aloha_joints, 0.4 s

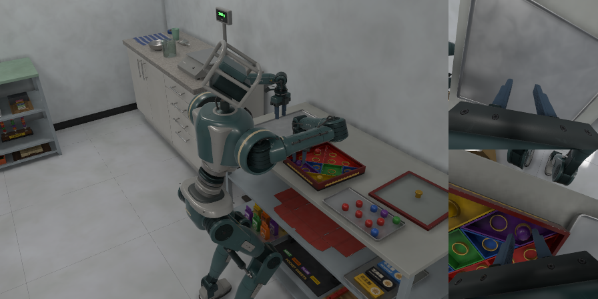R joints 100 17 -112 102 -85 70 51, 410 -25 45, 1 0 -100, -53 85 -1, 36. L joints 96 49 -94 87 -86 90 140, 519 281 132, 1 0 -100, 98 20 1, 43. Torso joints 338. Base. Camera -672 -1299 1118, 40 76 -52, 87 -49 -5
[1.681, 0.851, -1.647, 1.511, -1.501, 1.573, 2.435, 0.39, 1.740, 0.292, -1.955, 1.776, -1.487, 1.214, 0.885, 0.33, 0.338, 0.000, 0.000, 0.000]

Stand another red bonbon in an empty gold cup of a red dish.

[1.681, 0.851, -1.647, 1.512, -1.501, 1.573, 2.435, 0.39, 1.758, 0.298, -1.940, 1.782, -1.468, 1.232, 0.881, 0.33, 0.338, 0.000, 0.000, 0.000]
